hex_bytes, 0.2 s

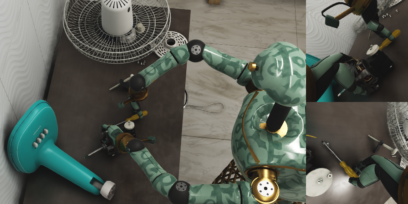R -2 1593 876, 29 86 -43, -33 51 80, 12, tips 14 25 104, 18 50 105, 4 49 105. L -87 1567 761, -14 98 11, 61 18 -77, 71, tips 4 1 103, 19 -84 106, 4 -81 105. Camera 1615, 3 86 50, 100 -3 0

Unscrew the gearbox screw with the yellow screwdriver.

7E78137F781A8968FCFF87ED8018008008008007FE80780E8008008008008008004E8800800800800800800800800800
